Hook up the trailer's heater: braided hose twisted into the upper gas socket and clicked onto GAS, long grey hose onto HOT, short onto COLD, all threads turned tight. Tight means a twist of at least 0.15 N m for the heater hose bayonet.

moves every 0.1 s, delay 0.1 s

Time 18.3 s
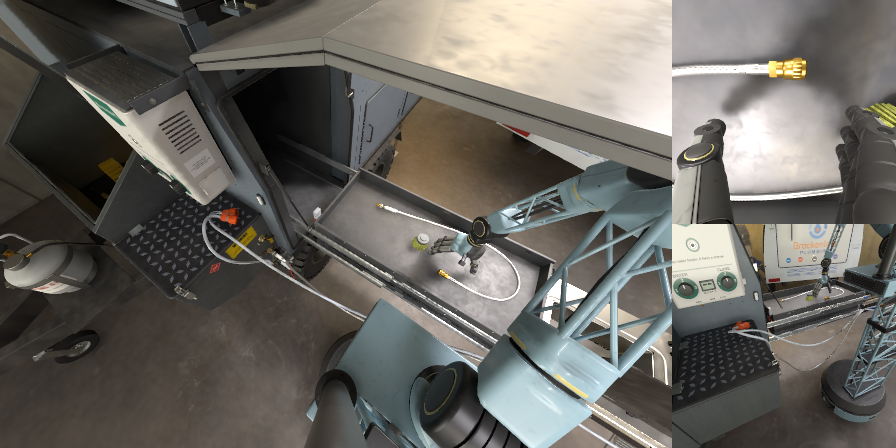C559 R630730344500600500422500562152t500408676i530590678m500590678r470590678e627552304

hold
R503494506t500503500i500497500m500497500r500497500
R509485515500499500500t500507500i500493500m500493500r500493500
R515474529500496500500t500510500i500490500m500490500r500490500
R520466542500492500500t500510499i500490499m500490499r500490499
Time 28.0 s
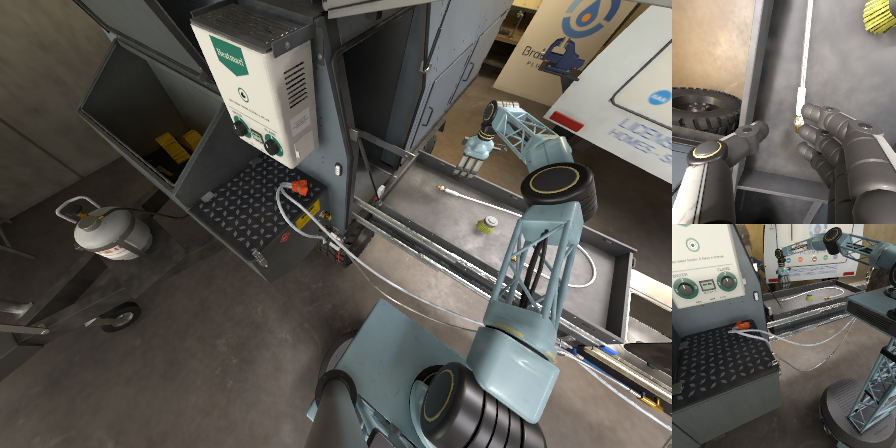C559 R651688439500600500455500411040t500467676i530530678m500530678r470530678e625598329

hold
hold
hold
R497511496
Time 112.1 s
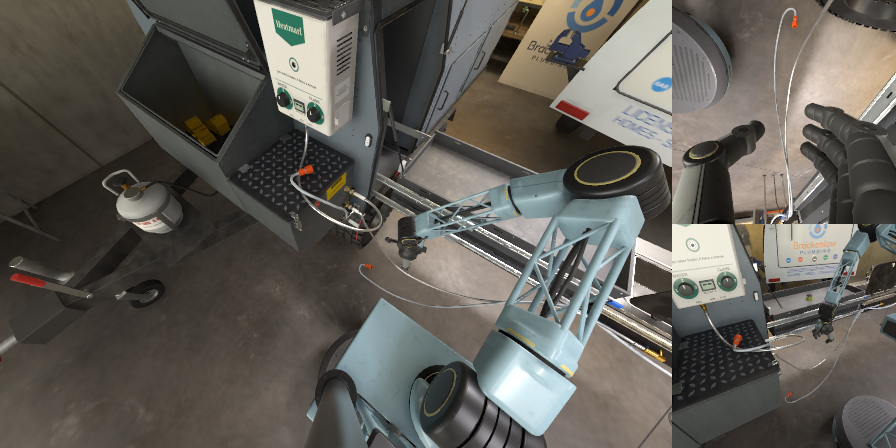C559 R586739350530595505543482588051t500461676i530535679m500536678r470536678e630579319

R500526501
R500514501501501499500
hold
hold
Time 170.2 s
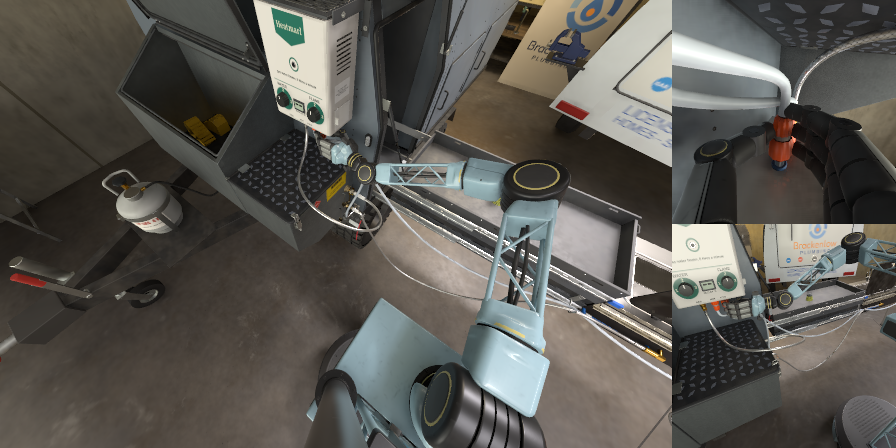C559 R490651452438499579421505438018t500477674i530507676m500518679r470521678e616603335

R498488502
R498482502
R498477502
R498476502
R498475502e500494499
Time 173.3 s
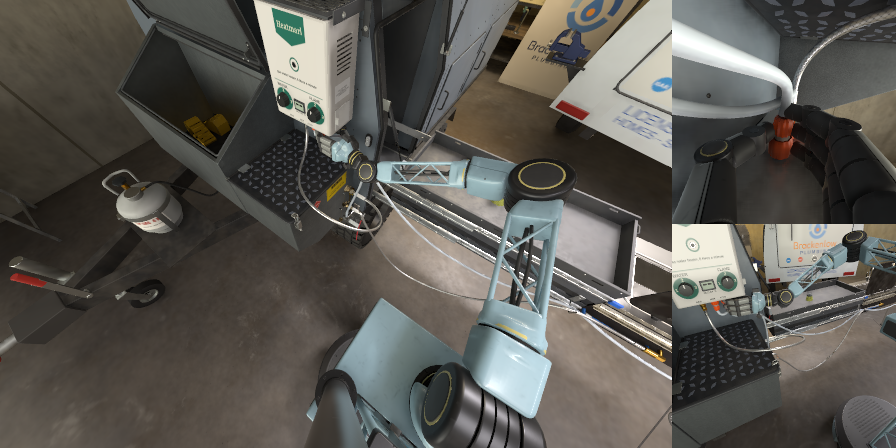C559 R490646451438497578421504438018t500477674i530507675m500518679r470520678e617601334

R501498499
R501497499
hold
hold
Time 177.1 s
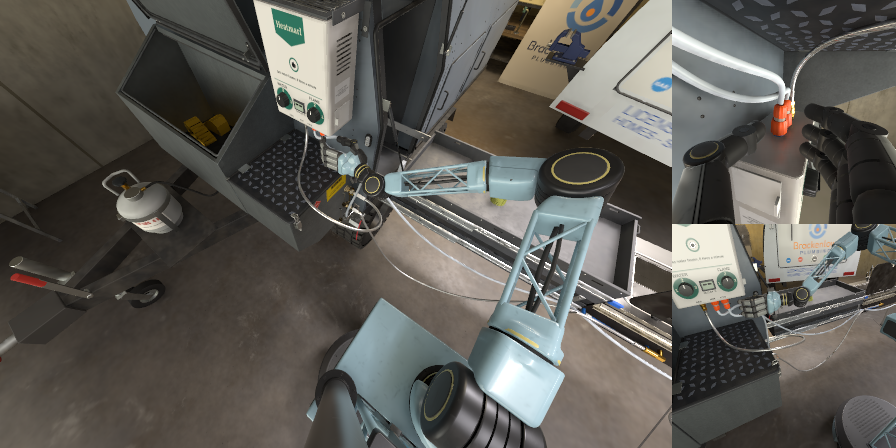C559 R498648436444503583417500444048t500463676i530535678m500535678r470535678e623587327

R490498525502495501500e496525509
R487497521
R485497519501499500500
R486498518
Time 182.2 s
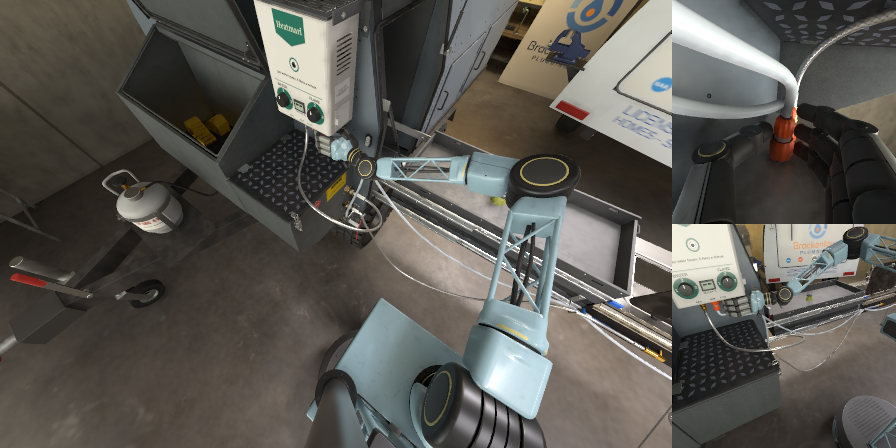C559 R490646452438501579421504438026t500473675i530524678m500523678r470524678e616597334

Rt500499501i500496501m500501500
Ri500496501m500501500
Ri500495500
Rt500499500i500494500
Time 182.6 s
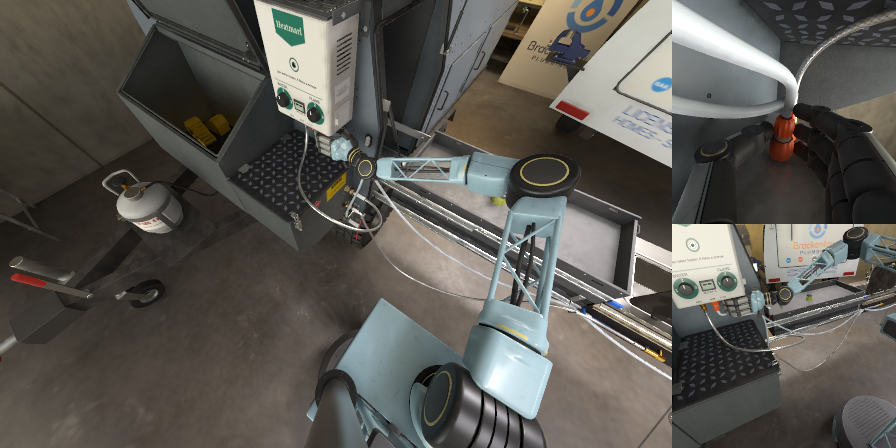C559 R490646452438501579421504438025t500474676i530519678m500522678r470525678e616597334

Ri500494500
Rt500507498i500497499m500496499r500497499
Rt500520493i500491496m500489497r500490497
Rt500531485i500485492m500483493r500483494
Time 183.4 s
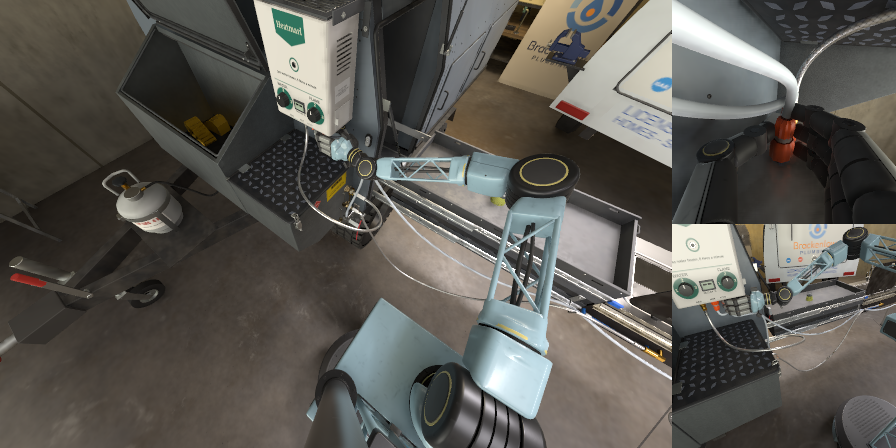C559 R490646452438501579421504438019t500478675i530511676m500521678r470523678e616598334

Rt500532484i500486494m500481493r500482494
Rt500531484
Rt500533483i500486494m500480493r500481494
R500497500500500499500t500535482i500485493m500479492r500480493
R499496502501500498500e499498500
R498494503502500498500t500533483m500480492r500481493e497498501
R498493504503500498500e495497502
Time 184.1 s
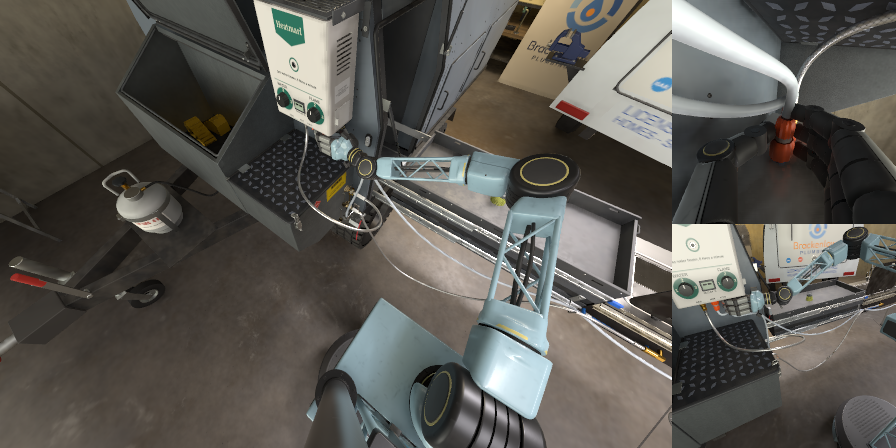C559 R490646452438502579422505438019t500479675i530511676m500521678r470523677e616597334

R498492504t500534482m500479492r500480493e495496502
R498492504
hold
hold
R499495502500501501500
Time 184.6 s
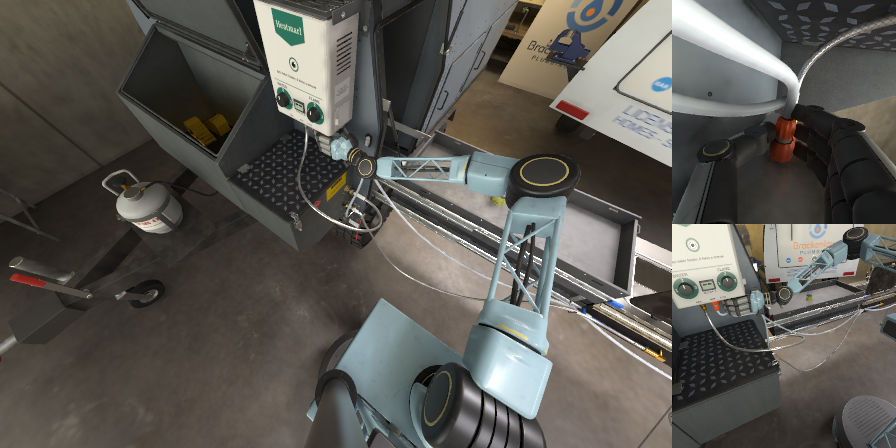C559 R490646452438501578422507438019t500479675i530511676m500521678r470522677e616597334

R500499500498501502500
R500502500
R500504500
R500505500
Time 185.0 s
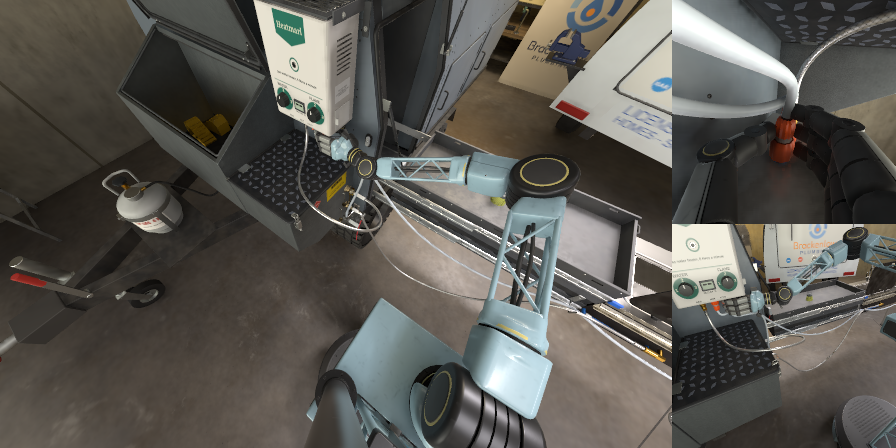C559 R490646452438501579421504438019t500479675i530511676m500521678r470523677e616598334

R500505500499500500500
hold
hold
R500502500r500480493
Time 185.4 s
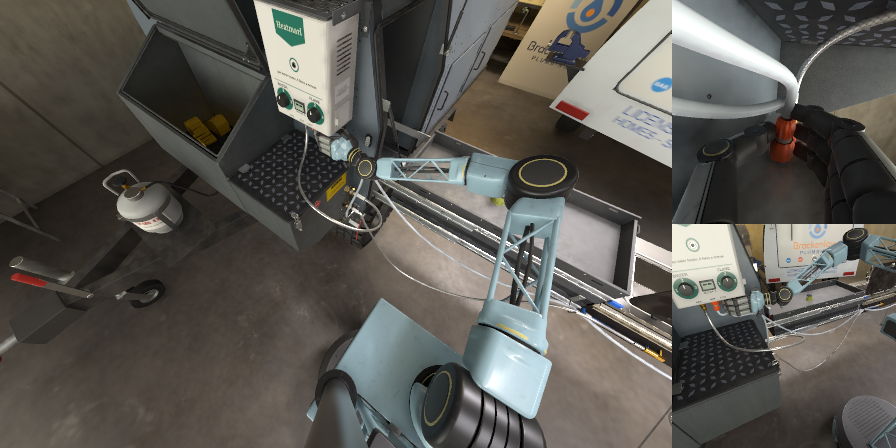C559 R490646452438501579421504438019t500479675i530511676m500521678r470523677e616599335

R500500500t500523489i500495497m500488495r500488496
R500499500t500501498i500512501m500503499r500502499
R501500499t500485501i500518501m500514500r500512500
R505501494t500482502i500521502m500515501r500513501
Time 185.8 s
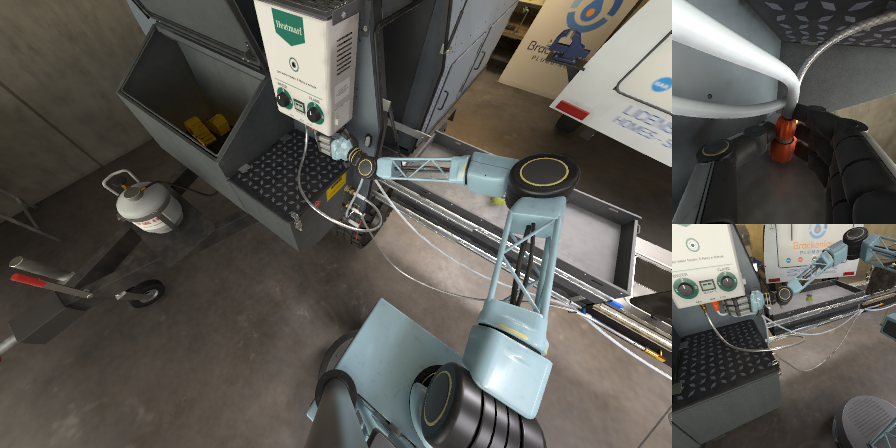C559 R490646452438501579421504438022t500478674i530516676m500523678r470525677e616598334

R511502487499501500500t500482502i500520502m500512501r500512501e512498493
R516503482499502500500t500492501i500511501m500505500r500505501e515494490
R517504477498502501500i500504500r500501500
R517503471497504501500r500499500
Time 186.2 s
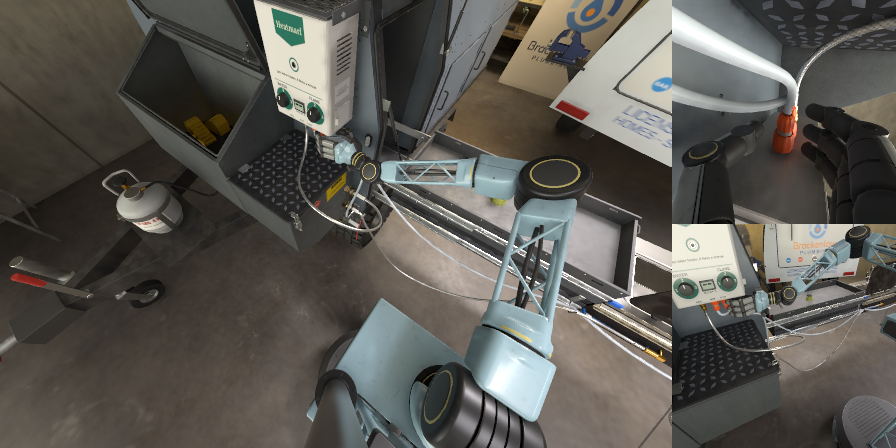C559 R495647446440502580420503440052t500461676i530537678m500536678r470537678e621595331

R517501464495506500500t500501500i500499500
R514498455494510499500e498453486
R508495451493512497500e489447487
R504495452494513496500e481448490
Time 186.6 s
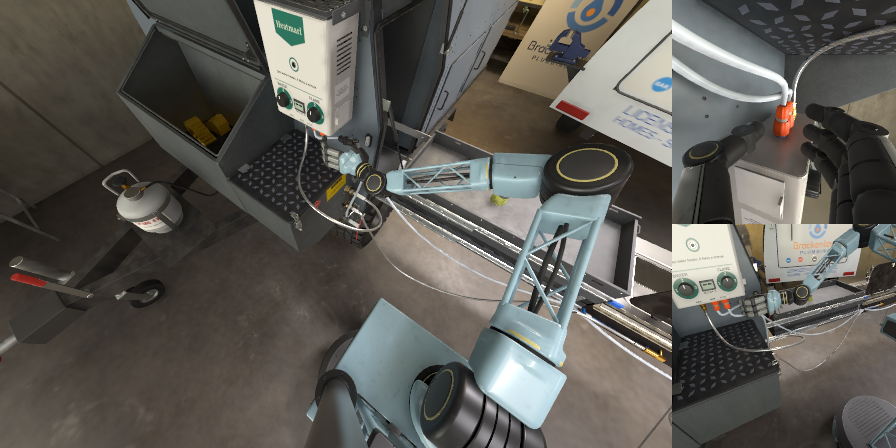C559 R500648432448508585415499448051t500462676i530536678m500536678r470536678e623584326

R502495458494512497500
R502497467495509498500
R501498476497507498500
R501498487498504498500
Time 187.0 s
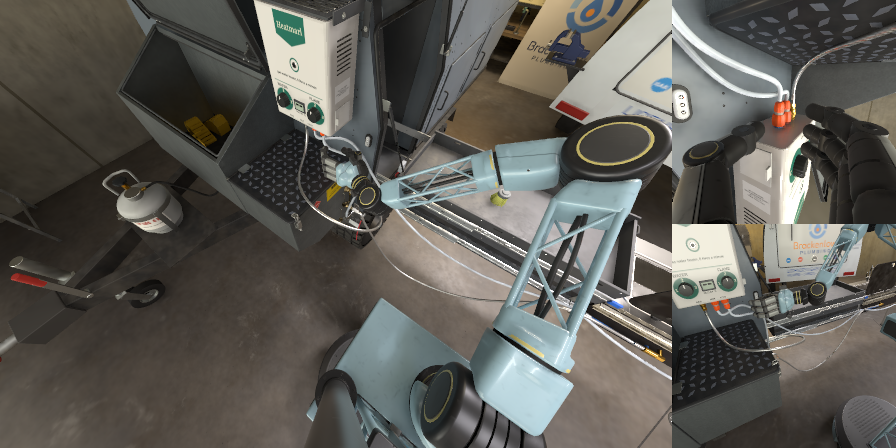C559 R502646415462516591408500461051t500462676i530536678m500536678r470536678e615565322

R499499495499502499500
hold
hold
hold
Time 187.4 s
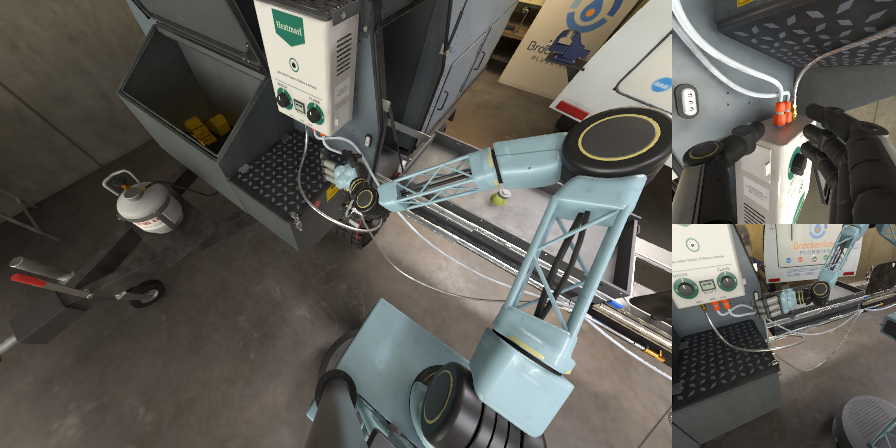C559 R502646414463517591407500463051t500462676i530536678m500536678r470536678e613563322

hold
hold
hold
hold
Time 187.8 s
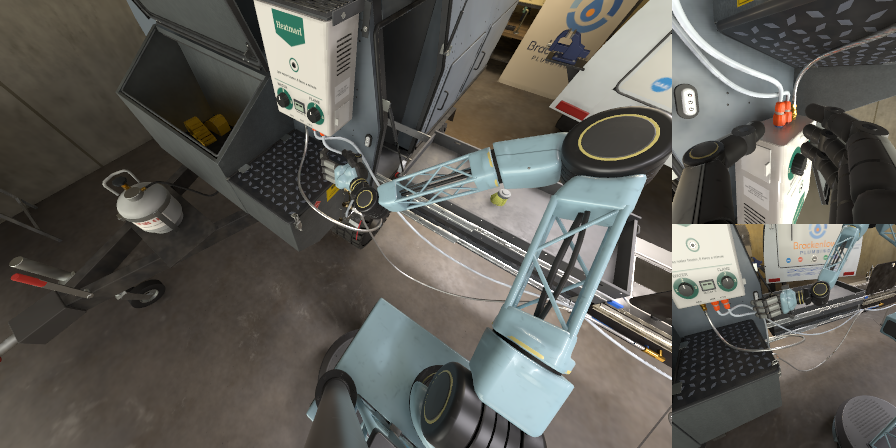C559 R502646414463517591407500463051t500462676i530536678m500536678r470536678e613563322

hold
hold
hold
hold
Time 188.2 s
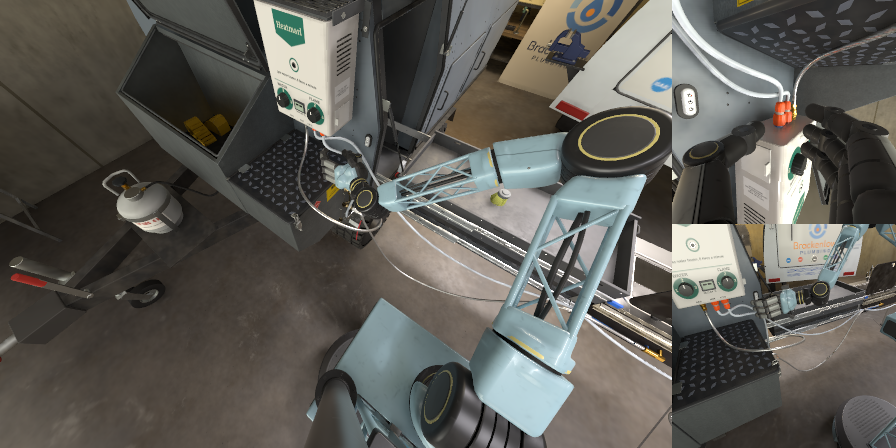C559 R502646414463517591407500463051t500462676i530536678m500536678r470536678e613563322

done
